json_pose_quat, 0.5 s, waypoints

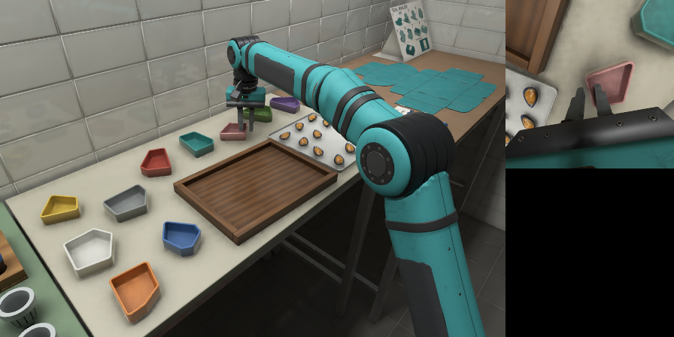R 924 -128 35, 0 0 -100, 66 75 0, 20. Camera 146 433 539, 66 -50 -57, -60 -80 0
{"arm": {"position": [0.924, -0.128, 0.035], "rotation": [0.003, -0.354, -0.935, -0.001], "gripper": 0.020}}

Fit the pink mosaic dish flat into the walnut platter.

{"arm": {"position": [0.924, -0.128, 0.029], "rotation": [0.002, -0.354, -0.935, -0.001]}}
